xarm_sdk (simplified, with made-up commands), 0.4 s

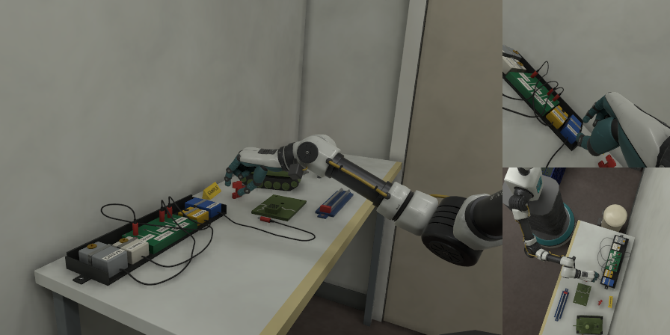R 651 -460 99, 56 0 -83, 81 23 54, 11, tips 15 29 124, 15 65 125, 7 43 74, -10 40 67, -22 39 59. Base. Camera 190 318 406, 46 -85 -27, -88 -48 3
arm.set_servo_cartesian([651.4, -460.3, 99.2, 146.8, 7.1, 101.1])
arm.set_gripper_position(95)
arm.move_thumb(14.9, 28.6, 124.2)
arm.move_index(15.1, 65.4, 125.5)
arm.move_middle(6.7, 43.4, 74.3)
arm.move_ring(-9.6, 40.3, 66.5)
arm.move_little(-21.6, 39.2, 59.3)
base.move(0.0, 0.0, 0.0)

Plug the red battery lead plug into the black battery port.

arm.set_servo_cartesian([621.5, -484.8, 90.8, 147.6, 29.4, 123.0])
arm.set_gripper_position(94)
arm.move_thumb(14.8, 28.7, 124.2)
arm.move_index(14.8, 65.8, 125.5)
arm.move_middle(6.6, 43.5, 74.5)
arm.move_ring(-9.6, 40.4, 65.8)
arm.move_little(-21.4, 39.3, 59.4)
